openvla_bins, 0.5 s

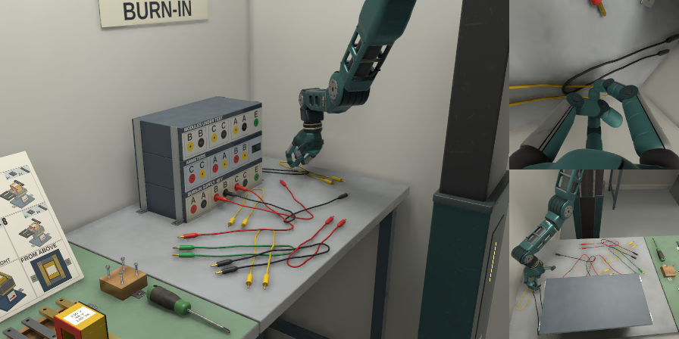R 137 -17 1700, -31 64 70, -49 -74 46, 14, tips 0 30 106, 7 4 152, -7 4 152. Base. Camera 1441, -1 -94 -34

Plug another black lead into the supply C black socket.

125 145 137 128 128 128 20 128 128 128 128 128 128 128 128 128 128 128 128
